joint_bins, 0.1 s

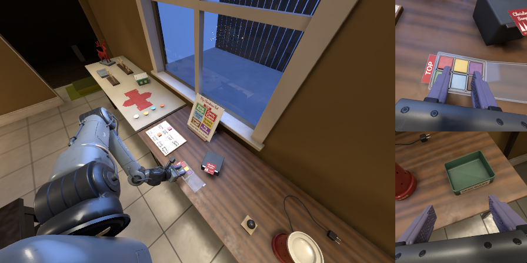R joints -31 94 -31 129 21 -36 -98, 371 -400 137, 71 -1 -71, -1 -100 0, 94. L joints 5 80 -88 121 50 -37 -114, 286 404 51, 70 12 -71, 18 -98 0, 38. Torso joints 490. Base. Head 59 51. Camera 199 66 838, 33 55 -77, 86 -51 0

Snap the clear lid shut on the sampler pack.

128 128 128 128 128 128 128 255 126 128 126 138 138 125 115 0 128 128 128 128 128 128
